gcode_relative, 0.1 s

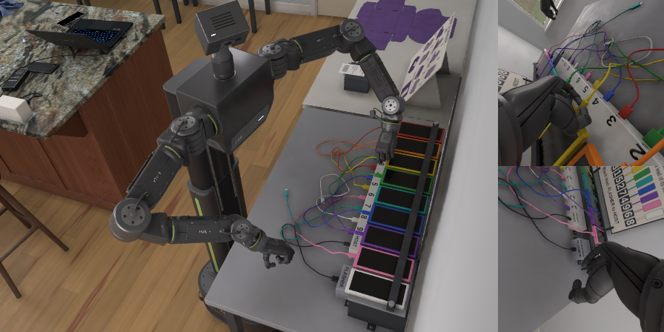R 404 -264 140, 28 -20 -94, 59 81 0, 16, tips 14 20 90, 14 59 91, 5 37 62, -8 33 56, -18 33 50. L 448 315 100, 14 4 -99, -12 99 2, 0, tips 17 -31 89, 15 -49 92, 6 -38 52, -8 -36 47, -18 -35 43. Base. Camera 918 -864 1370, -49 51 -71, 79 60 -11

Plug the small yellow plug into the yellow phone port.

T1 G91 G1 X0.0 Y0.0 Z0.0 A0.0 B0.0 C0.0 S15.5
T2 G91 G1 X-0.3 Y-0.5 Z-0.4 A-1.7 B-0.5 C0.0 S0.0
